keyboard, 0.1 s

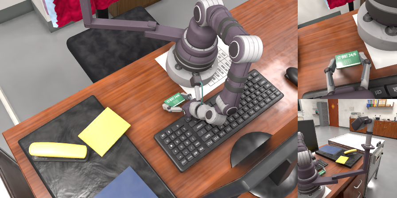R 138 763 414, -42 69 59, 82 0 58, 59. Camera 781, 6 87 48, 100 -7 0

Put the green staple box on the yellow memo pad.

> a1 r3 s1 q1 x9
